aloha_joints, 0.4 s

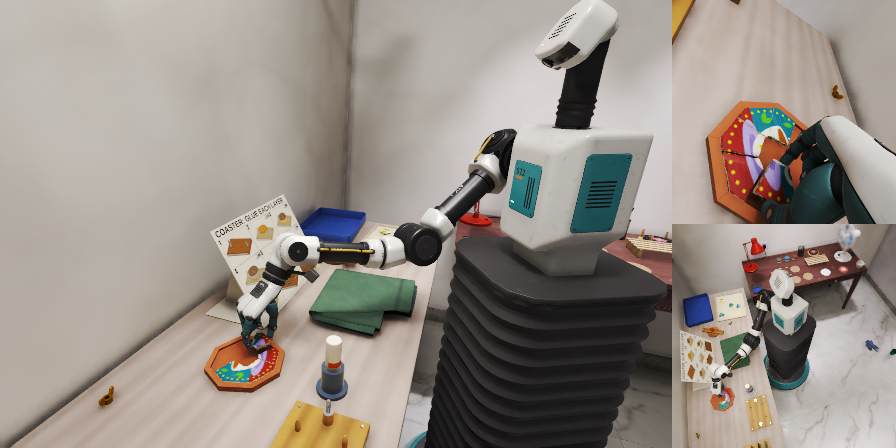R joints 45 -14 54 9 -66 -33, 647 -36 44, 0 0 -100, 79 62 0, 26, tips 15 19 124, 15 74 125, 6 45 64, -10 42 57, -22 41 52. Torso joints 351. Base. Camera 587 684 588, -14 -93 -34, -99 14 4
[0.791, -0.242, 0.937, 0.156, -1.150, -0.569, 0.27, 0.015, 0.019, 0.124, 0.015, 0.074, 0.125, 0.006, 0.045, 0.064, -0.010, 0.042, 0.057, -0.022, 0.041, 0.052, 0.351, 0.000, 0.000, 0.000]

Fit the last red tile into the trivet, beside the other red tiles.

[0.788, -0.235, 0.923, 0.170, -1.136, -0.586, 0.11, 0.015, 0.026, 0.123, 0.016, 0.066, 0.124, 0.006, 0.045, 0.065, -0.010, 0.042, 0.057, -0.021, 0.041, 0.052, 0.351, 0.000, 0.000, 0.000]
